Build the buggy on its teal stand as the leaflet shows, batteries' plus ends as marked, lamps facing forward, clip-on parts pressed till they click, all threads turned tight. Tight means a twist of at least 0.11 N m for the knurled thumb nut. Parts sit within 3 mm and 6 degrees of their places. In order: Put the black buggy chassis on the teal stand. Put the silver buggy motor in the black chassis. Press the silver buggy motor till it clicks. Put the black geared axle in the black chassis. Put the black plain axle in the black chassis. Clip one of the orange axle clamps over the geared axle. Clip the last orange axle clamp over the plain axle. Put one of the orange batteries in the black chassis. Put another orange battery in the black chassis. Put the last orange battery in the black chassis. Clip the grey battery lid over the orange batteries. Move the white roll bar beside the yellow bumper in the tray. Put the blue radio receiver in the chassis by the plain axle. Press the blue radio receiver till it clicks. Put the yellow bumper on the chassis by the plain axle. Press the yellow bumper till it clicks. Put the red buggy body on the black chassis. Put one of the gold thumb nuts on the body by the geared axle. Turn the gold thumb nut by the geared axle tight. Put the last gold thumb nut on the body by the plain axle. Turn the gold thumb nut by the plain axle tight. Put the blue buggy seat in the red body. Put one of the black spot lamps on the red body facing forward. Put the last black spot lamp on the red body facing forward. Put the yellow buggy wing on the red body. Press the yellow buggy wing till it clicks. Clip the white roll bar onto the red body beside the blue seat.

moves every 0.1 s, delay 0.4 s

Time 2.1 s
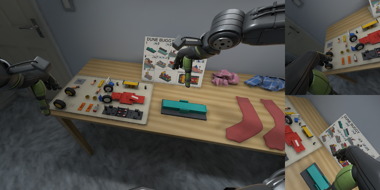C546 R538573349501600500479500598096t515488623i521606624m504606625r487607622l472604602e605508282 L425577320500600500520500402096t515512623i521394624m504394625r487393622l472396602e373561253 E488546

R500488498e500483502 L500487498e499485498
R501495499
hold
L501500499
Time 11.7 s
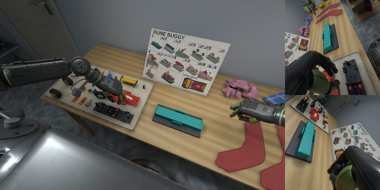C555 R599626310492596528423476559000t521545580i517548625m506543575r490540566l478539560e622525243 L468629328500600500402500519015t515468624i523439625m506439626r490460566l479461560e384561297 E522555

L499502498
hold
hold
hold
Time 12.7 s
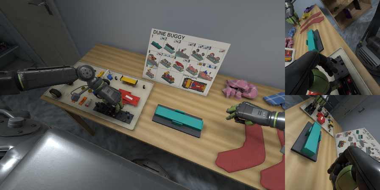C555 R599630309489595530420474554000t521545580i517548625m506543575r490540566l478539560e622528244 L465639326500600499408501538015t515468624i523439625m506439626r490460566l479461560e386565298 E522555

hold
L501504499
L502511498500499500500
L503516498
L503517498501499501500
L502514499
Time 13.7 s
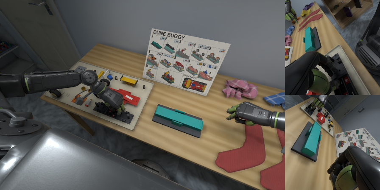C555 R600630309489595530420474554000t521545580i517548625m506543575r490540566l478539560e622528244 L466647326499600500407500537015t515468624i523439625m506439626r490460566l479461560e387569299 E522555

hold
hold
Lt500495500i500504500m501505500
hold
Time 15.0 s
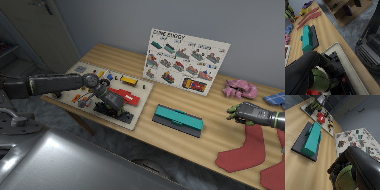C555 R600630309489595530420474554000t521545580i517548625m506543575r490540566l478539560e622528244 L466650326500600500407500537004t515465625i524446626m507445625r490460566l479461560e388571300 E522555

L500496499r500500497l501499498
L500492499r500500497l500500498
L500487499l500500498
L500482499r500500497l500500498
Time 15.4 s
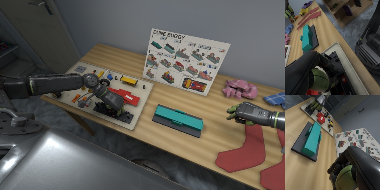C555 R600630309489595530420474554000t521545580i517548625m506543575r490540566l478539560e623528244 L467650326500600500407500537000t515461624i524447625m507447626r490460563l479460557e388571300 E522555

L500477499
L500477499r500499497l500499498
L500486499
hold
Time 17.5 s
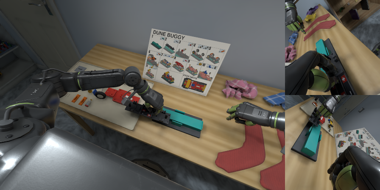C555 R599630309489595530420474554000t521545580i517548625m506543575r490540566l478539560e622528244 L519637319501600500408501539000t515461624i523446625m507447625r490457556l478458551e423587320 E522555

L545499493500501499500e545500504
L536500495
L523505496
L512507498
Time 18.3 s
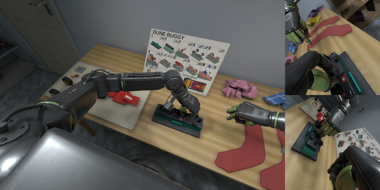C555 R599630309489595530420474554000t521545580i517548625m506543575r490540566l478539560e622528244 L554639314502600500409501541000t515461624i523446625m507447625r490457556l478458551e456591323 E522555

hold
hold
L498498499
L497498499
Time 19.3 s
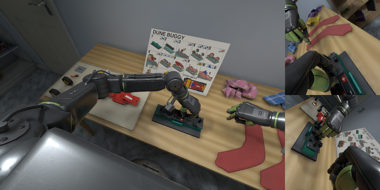C555 R599630309489595530420474554000t521545580i517548625m506543575r490540566l478539560e622528244 L554639315502600500409502541000t515461624i523446625m506447625r490457556l478458551e456591323 E522555

L496500499500502501500
hold
hold
L499498499
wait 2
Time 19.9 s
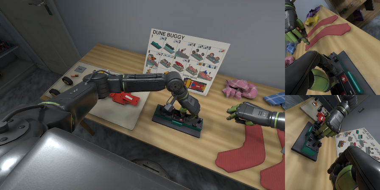C555 R599630309489595530420474554000t521545580i517548625m506543575r490540566l478539560e622528244 L553639314501600501410501543000t515461624i523446625m506447625r490457556l478458551e456591323 E522555

L498499500t507452467m497528479
L498500500499501500500
L498501500
L499502500
L499503499
L499504499
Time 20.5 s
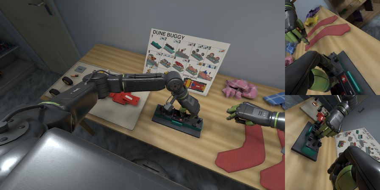C555 R599630309489595530420474554000t521545580i517548625m506543575r490540566l478539560e622528244 L553639314501600500410501544000t515461624i523446625m506447625r490457556l478458551e456591323 E522555

hold
hold
L498500501497501502500
L498498501494501502500
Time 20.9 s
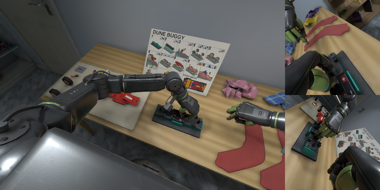C555 R599630309489595530420474554000t521545580i517548625m506543575r490540566l478539560e622528244 L553641314501600500410501544000t515461624i523446625m506448625r490457556l478458551e456592323 E522555

L499499501495501501500
L499500500
L498500500
L498499501500499500500
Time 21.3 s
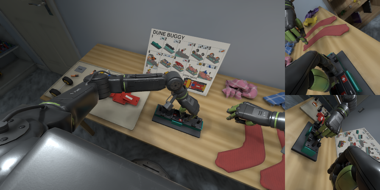C555 R599630309489595530420474554000t521545580i517548625m506543575r490540566l478539560e622528244 L553640314499600495411502545000t515461624i523446625m506448625r490457556l478458551e457592323 E522555

hold
L498499500500500500500
L498500499501501500500
hold
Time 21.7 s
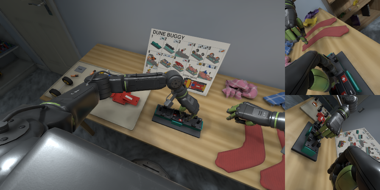C555 R599630309489595530420474554000t521545580i517548625m506543575r490540566l478539560e622528244 L553641315499600494411502545000t515461624i523446625m506448625r490457556l478458551e458592323 E522555

L498499499
L499499499500499500500
hold
L499499500
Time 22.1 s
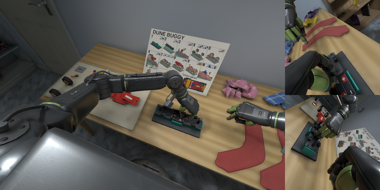C555 R599630309489595530420474554000t521545580i517548625m506543575r490540566l478539560e622528244 L553641314499600495411502545000t515461624i523446625m506448625r490457556l478458551e457592323 E522555

L499499500499501500500
hold
L499499500
L499499501500499499500
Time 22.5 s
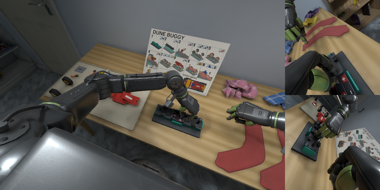C555 R599630309489595530420474554000t521545580i517548625m506543575r490540566l478539560e622528244 L553641314499600495411501545000t515461624i523446625m506448625r490457556l478458551e457592323 E522555

L498499500
L498500499501500500500
L499501499
L499502500
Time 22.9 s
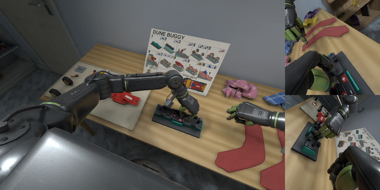C555 R599630309489595530420474554000t521545580i517548625m506543575r490540566l478539560e622528244 L553641315499600494411502545000t516461624i523446625m506448625r490457556l478458551e458592323 E522555

hold
hold
L499500500t502473488i498513494m498515491
L499499500t501500500i500501500m500501500
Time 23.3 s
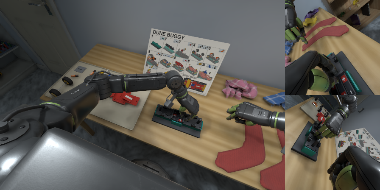C555 R599630309489595530420474554000t521545580i517548625m506543575r490540566l478539560e622528244 L553641315499600495411502545000t516461624i523446625m506448625r490457556l478458551e458592323 E522555

L499498500t500502500i500498500m500498500
Lt499504500i499496500m499496500
Lt499507499i499492499m500493499r500501502l500501501
L499498499i500492500m499493500r500503504l501503503
L499494499t498505499i500497500m499496500r500501505l501502505
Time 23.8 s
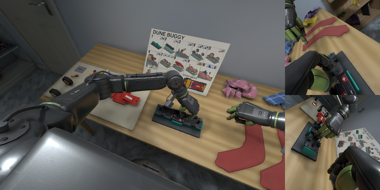C555 R599630309489595530420474554000t521545580i517548625m506543575r490540566l478539560e622528244 L553641315499600495411501545003t517463625i524445626m507446626r490457556l478458551e458592323 E522555

L499488499r500501503
L499481500t499499500r500499504l500500502
L499476500t500498501l500499503
L499474499r500500503l500500503
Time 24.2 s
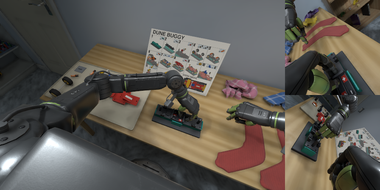C555 R599630309489595530420474554000t521545580i517548625m506543575r490540566l478539560e622528244 L553640315499600495411501545015t516469624i523437625m506439625r490459559l478460553e458591323 E522555

L499476499
L499484499t500499500r500500502
Lr500501501l500500501
Lr500501501
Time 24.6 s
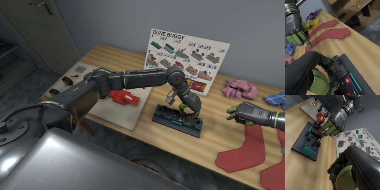C555 R599630309489595530420474554000t521545580i517548625m506543575r490540566l478539560e622528244 L553631315499600495411502545014t515468624i523439625m506439625r490458563l478460557e458588325 E522555

Lr500501501
hold
Lt500504501i500494502m500503498
Lt500518503i499479504m499514486
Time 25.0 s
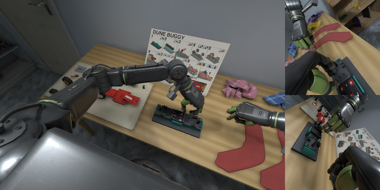C555 R599630309489595530420474554000t521545580i517548625m506543575r490540566l478539560e622528244 L553627314499600495411501545014t515468624i523439625m506439625r490460565l478461559e458586326 E522555

Lt500533501i498465501m499518468
Lt500539498i494464497m500512458
Lt500529496i494475495m501503466
Li494488496m501499481
hold
Lm500501497
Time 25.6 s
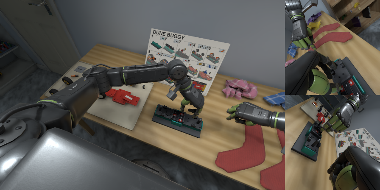C555 R599630309489595530420474554000t521545580i517548625m506543575r490540566l478539560e622528244 L553627314499600495411501545050t515496626i521406627m505457594r490460566l478461559e458586326 E522555

L497498500t500495501i499505501
L487493502500496500500t501489501i500512500
L475488505500491500500t501486501
L461490508500486500500t500487500i500506499e457495502
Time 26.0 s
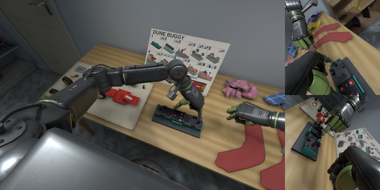C555 R599630309489595530420474554000t521545580i517548625m506543575r490540566l478539560e622528244 L553627314499600495411501545070t515512623i515398625m506456575r490460566l478461559e458586326 E522555

L451495510500483500500t500495500i500499499e446494499
L447498510500482501500t500484500i500515500m500500499r500500499l501500499
L447499510500482501500t500496500i500505500m500499500r500500501l501500500
L447500510501482501500t501480498i501519499m500500499r500500499l501500499
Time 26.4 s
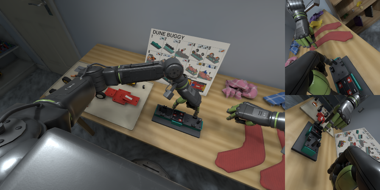C555 R599630309489595530420474554000t521545580i517548625m506543575r490540566l478539560e622528244 L546624316499600495407501537051t516500624i515410625m506457574r490460566l478461559e446585327 E522555

L447502510501482501500t500504500i500496500m500500501r500500501l500500501
L447502510500482501500
L447502511500482501500
L447502511500482501500
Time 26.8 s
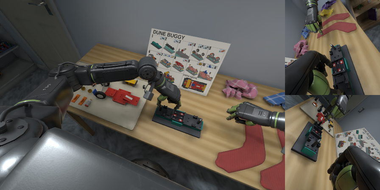C555 R599630309489595530420474554000t521545580i517548625m506543575r490540566l478539560e622528244 L521624321500600495400500507034t515487624i515419625m506456574r490460566l479461559e422582322 E522555

L447503511500482502500
L447503510500482502500
L448503510501482501500
L448504510501482501500
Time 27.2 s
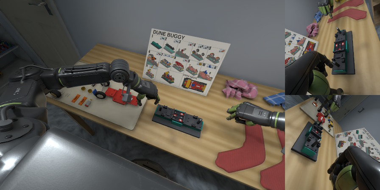C555 R599630309489595530420474554000t521545580i517548625m506543575r490540566l478539560e622528244 L499625327500600496402500480041t515492625i515415625m506457575r490460566l479461560e400575311 E522555

L448505511500482502500
L448505511500482502500
L448505511500482501500
L448505510500482501500
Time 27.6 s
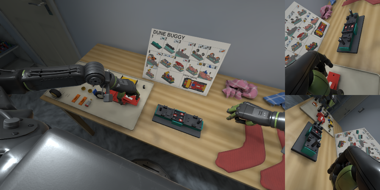C555 R600630309489595530420474554000t521545580i517548625m506543575r490540566l478539560e623528244 L479627331500600496410498457041t515492625i515415625m506457575r490460566l479461560e384562297 E522555

L448506510500482501500
L448507510500482501500
L449507510500482501500
L452508510500483502500
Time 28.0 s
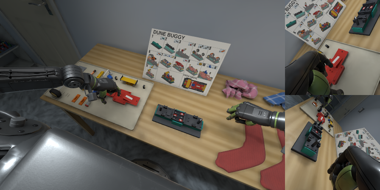C555 R600630309489595530420474554000t521545580i517548625m506543575r490540566l478539560e623528244 L454630337499600495427496432041t515492625i515415625m506457575r490460566l479461560e378548286 E522555

L456510509500484502500
L468514506500488501500
L481515503500493500500
L492510501500497500500
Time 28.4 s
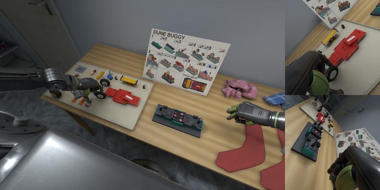C555 R600630309489595530420474554000t521545580i517548625m506543575r490540566l478539560e623528244 L435633341499600495445495417041t515492625i515415625m506457575r490460566l479461560e376538280 E522555

R500499499
hold
hold
hold
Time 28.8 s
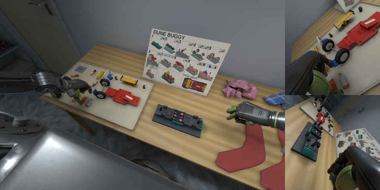C555 R600630310489595530420474554000t521545580i517548625m506543575r490540566l478539560e623528244 L423639343500600494458494409041t515492625i515415625m506457575r490460566l479461560e376539280 E522555

hold
L501498499
hold
hold
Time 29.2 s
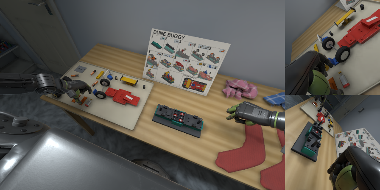C555 R600630310489595530420474554000t521545580i517548625m506543575r490540566l478539560e623528244 L423639344499600494458494409041t515492625i515415625m506457575r490460566l479461560e376540280 E522555

hold
L501507499500498501500
L501516499500497501500
L501519499501497501500
L501518499501498501500
L501513499
L500509499500499500500
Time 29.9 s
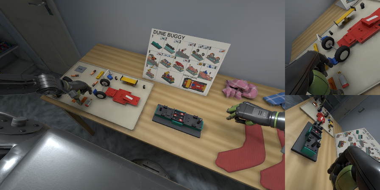C555 R600630310489595530420474554000t521545580i517548625m506543575r490540566l478539560e623528244 L423643344499600494460494408041t515492625i515415625m506457575r490460566l479461560e376542281 E522555

L500508499
L500507499
L500504499
hold
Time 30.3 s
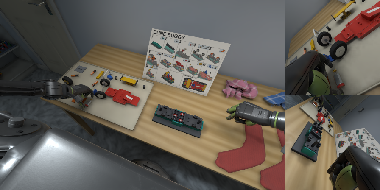C555 R600630309489595530420474554000t521545580i517548625m506543575r490540566l478539560e623528244 L423649344498600495462494408041t515492625i515415625m506457575r490460566l479461560e377547283 E522555

hold
Lt500495500i500505500
hold
hold
